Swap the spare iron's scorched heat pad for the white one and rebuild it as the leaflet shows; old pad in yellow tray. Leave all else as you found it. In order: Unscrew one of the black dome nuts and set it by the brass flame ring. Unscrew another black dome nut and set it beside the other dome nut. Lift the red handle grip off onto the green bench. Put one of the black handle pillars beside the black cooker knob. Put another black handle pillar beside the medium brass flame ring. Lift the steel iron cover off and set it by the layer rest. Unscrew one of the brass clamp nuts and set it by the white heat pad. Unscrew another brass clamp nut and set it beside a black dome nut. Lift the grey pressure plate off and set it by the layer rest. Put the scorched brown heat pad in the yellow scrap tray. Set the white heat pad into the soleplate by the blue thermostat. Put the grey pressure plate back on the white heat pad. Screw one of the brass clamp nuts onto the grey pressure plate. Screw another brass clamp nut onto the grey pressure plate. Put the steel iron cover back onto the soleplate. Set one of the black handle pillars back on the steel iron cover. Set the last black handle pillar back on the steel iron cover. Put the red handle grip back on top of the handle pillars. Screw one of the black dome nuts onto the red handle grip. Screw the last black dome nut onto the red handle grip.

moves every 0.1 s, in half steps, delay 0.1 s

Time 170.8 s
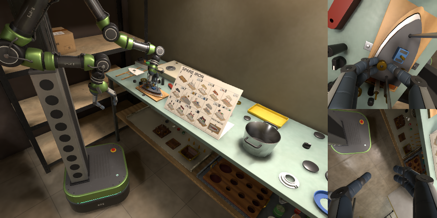C536 R433653467529595511589469533050t500466646i512532647m488532647e355574436 L487681579501600500437501422018t500519644i512483646m488484647e422588574

L496498500500626502500t500498501i500504500
L494498500500588502500t500502501
L496498500i500504500
Li500505500
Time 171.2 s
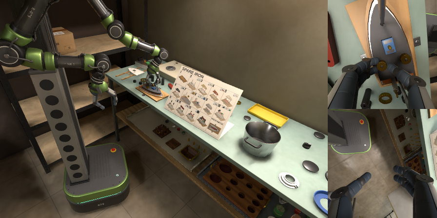C536 R433653467529595511589469533050t500466646i512532647m488532647e355574436 L487681579500600499405500470017t500519645i512485647m488484647e428584572

L498498500502494500500t500496499i500502499m500503499
L498498500502456500500t500490497i500506498m500507498
L498500500500414500500t500485495i500509496m500510497
L498500500500384500500t500489496i500508497m500509497
